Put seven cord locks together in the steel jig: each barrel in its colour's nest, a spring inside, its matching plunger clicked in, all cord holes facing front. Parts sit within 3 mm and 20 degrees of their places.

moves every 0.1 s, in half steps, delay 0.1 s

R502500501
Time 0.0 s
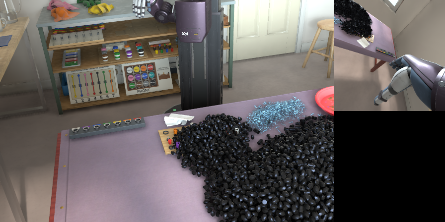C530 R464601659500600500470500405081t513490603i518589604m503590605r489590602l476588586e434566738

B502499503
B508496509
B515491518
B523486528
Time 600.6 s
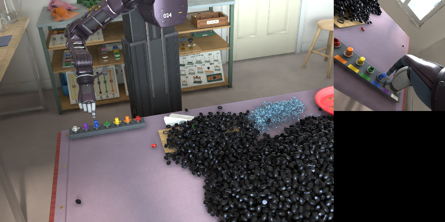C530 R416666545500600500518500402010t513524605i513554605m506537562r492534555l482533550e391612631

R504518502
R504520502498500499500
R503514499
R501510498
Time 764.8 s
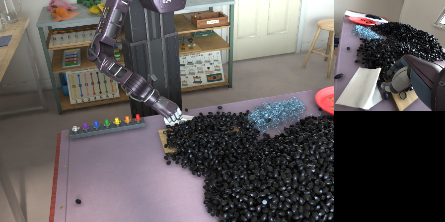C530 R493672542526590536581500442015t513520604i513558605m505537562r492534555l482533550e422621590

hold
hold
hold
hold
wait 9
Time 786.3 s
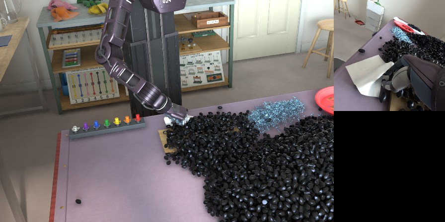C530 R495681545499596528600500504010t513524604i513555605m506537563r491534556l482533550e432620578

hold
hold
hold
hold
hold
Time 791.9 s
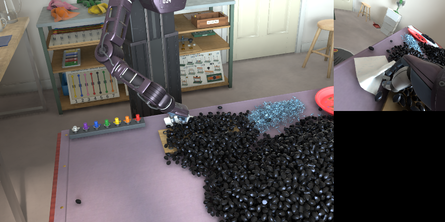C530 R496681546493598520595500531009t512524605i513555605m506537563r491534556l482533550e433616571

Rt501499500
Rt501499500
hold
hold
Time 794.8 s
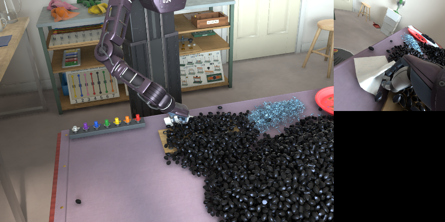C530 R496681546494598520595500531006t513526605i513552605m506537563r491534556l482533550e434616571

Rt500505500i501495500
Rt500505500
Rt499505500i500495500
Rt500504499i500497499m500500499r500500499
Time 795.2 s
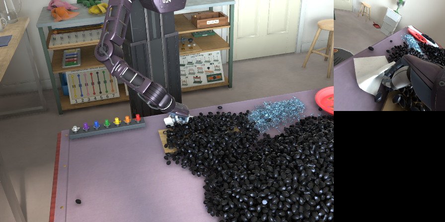C530 R496681546494598520595500531002t513529605i513549606m506537563r491534556l482533550e434616571

Rt500505499i501496499l500500499
Ri501495499m500500498r500500498
Rt500506498
hold
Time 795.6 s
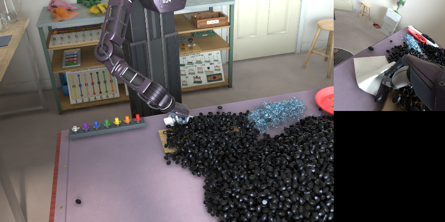C530 R496681546494598520595500531001t513529605i514549606m506537561r491534554l482533549e434616571

hold
R499498502
R499494502
R500488500
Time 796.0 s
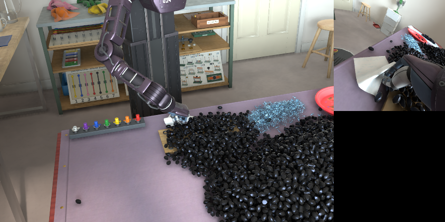C530 R496681546493598520595500531000t513530605i513549606m506537561r491534554l482533549e433616571

R502484501
R502482501
R500482500
R493480497500504500500
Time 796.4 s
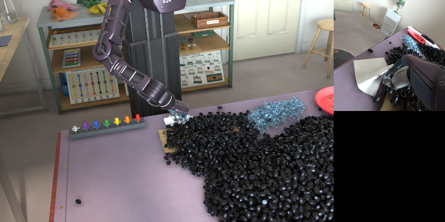C530 R496677546494598520595500531000t513530605i513549606m506537561r491534554l482533549e432615571

R485480494501512498500
R471484492501522498500
R455488488500532500500
R444494483500538500500
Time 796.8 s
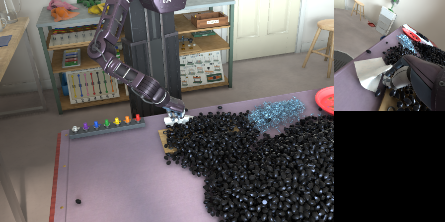C530 R490674544497598521599500517000t513530605i513549606m506537561r491534554l482533549e424613573

R440496479500540500500
R438498476500538500500
R436500473500538500500
R435504470500538500500
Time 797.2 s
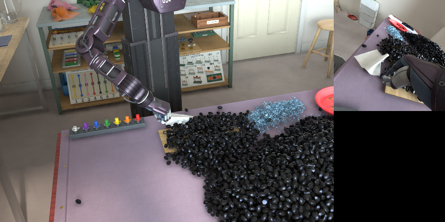C530 R478674539503598521599499490000t513530605i513549606m506537561r491534554l482533549e414609578

R432504467500538500500
R434506466499538502500
R435506464499538502500
R439508465500538500500
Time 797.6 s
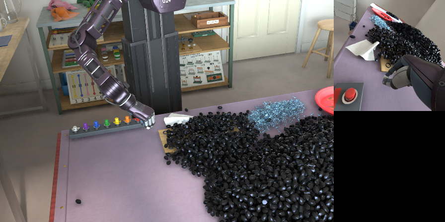C530 R464675532508598519593500463000t513530605i513549606m506537561r491534554l482533549e407606581

R442508467500538500500
R446512468499538502500
R454512470499538502500
R463512475500538500500
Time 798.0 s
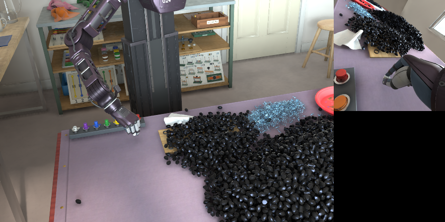C530 R453677525513598517580500440000t513530605i513549606m506537561r491534554l482533549e404605584

R472512479500540500500
R479512487500538500500
R483510488499538502500
R490508493499538502500
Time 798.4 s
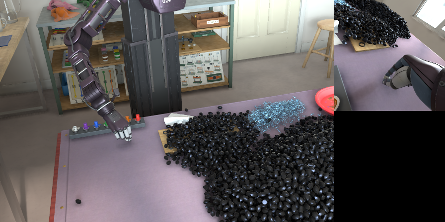C530 R448680521517598513561500420000t513530605i513549606m506537561r491534554l482533549e403606587

R495504496499536502500
R500502500500524500500e492498508
hold
hold
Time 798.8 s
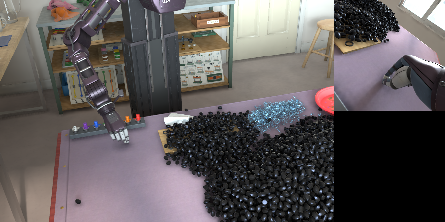C530 R447680521519598510546500411000t513530605i513549606m506537561r491534554l482533549e401605588

hold
hold
hold
hold
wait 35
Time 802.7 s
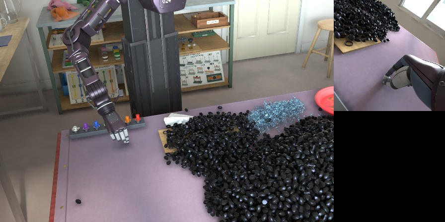C530 R447680521519598510546500411000t513530605i513549606m506537561r491534554l482533549e401605588

hold
hold
hold
hold
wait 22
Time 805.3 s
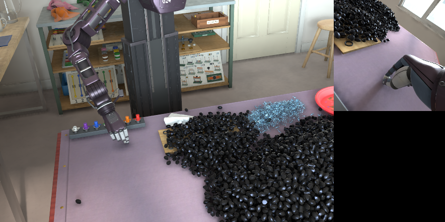C530 R447680521519598510546500411000t513530605i513549606m506537561r491534554l482533549e401605588

hold
R502496501
R502492501
R502488501
R502486501
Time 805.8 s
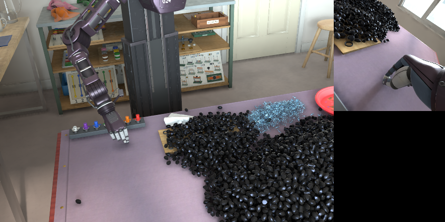C530 R447679521519598510546500411000t513530605i513549606m506537561r491534554l482533549e401605588

R502482501
R502476501
R502466501499500502500
R500458504498500506500
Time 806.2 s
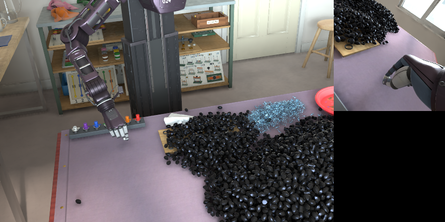C530 R447675521519598510546500411000t513530605i513549606m506537561r491534554l482533549e398602589

R492454508493502517500
R482460512490506528500
R470470513488508534500
R463482515485508535500
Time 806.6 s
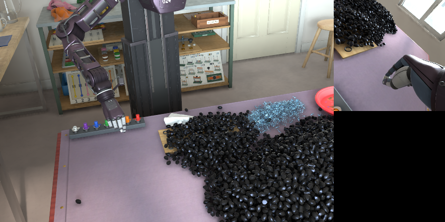C530 R444667522505600504544502410000t513530605i513549606m506537560r491534554l482533549e395600593

R458490517485508535500
R457494519487508536500
R458498517487508536500
R458500517487508536500
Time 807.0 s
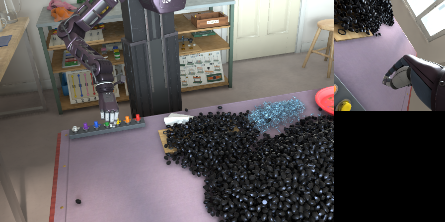C530 R434665525481598495538503408000t513530605i513549606m506537561r491534554l482533549e394602601

R457502519487506536500
R458502517487506536500
R458502517487508536500
R458502517487508536500
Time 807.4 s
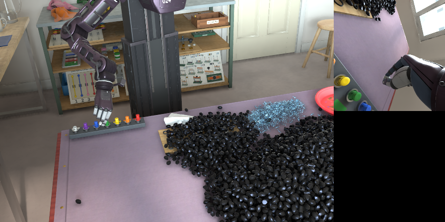C530 R424665528458590488533503405000t513530605i513549606m506537561r491534554l482533549e396606607

R458502517487508536500
R458504517486508538500
R458504517487508536500
R458504517487508536500
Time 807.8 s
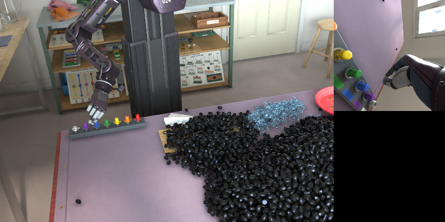C530 R415665532436575484526501404000t513530605i513549606m506537561r491534554l482533549e399610613

R457506519487508536500
R456506516487508536500
R456508516487506536500e514512513
R459514515486506533500e517514507
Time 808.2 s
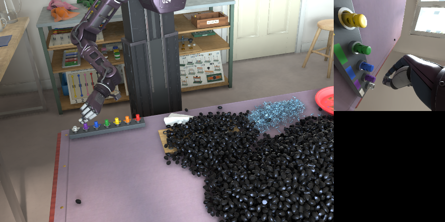C530 R405666535419555482521498402000t513530605i513549606m506537561r491534554l482533549e402613617

R471522512488504528500
R486526507492504518500
R497518503498502510500
hold
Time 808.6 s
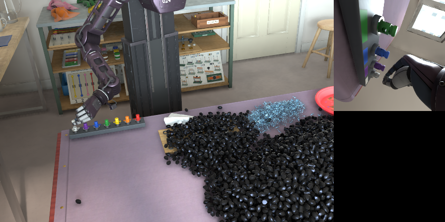C530 R399669537410540481519495402000t513530605i513549606m506537561r491534554l482533549e405616618

hold
hold
hold
hold
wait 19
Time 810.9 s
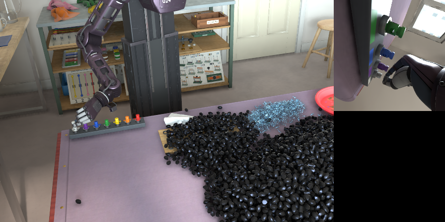C530 R399670537410539481519496402000t513530605i513549606m506537560r491534554l482533549e405616618

hold
hold
hold
hold
